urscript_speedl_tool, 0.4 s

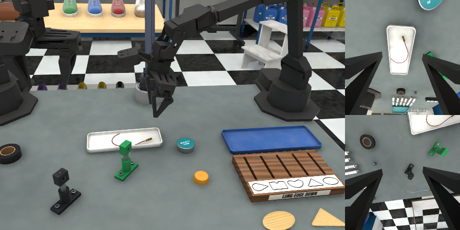R -237 280 526, 0 100 -2, 100 0 3, 66. L -31 402 657, -22 97 -6, 21 -1 -98, 66. Camera 514, 3 54 84, 100 -5 0

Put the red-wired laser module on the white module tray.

halt
